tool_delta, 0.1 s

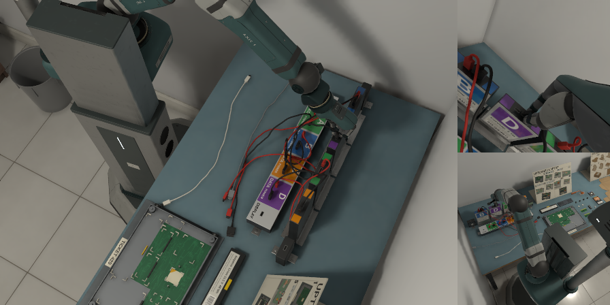R 205 1261 680, -3 100 1, 88 3 -47, 0, tips 13 39 125, 16 56 127, 7 45 62. Base. Camera 1431, -7 89 45, 100 7 0

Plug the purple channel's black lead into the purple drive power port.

R500499504501498497500t504523491i505473489m500500500 B500500500
